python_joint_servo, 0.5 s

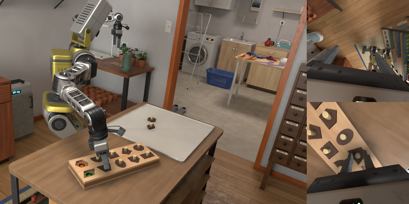R joints 88 124 -96 54 -71 77 -62, 37 -766 60, 26 -4 -97, -16 -99 0, 30. L joints -11 120 24 89 120 -100 11, 377 437 289, 0 0 -100, 0 -100 0, 110. Torso joints 330. Base. Camera -206 -1641 690, 39 84 -36, 92 -37 13
right.servo_j([1.530, 2.156, -1.675, 0.947, -1.238, 1.344, -1.088])
right.gripper.move(0.030)
left.servo_j([-0.189, 2.103, 0.415, 1.553, 2.099, -1.750, 0.194])
left.gripper.move(0.110)
torso.move(0.330)
base.move(0.000, 0.000, 0.000)

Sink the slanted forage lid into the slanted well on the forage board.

right.servo_j([1.448, 2.259, -1.571, 1.273, -1.286, 1.311, -0.774])
left.servo_j([-0.190, 2.104, 0.416, 1.551, 2.099, -1.751, 0.193])
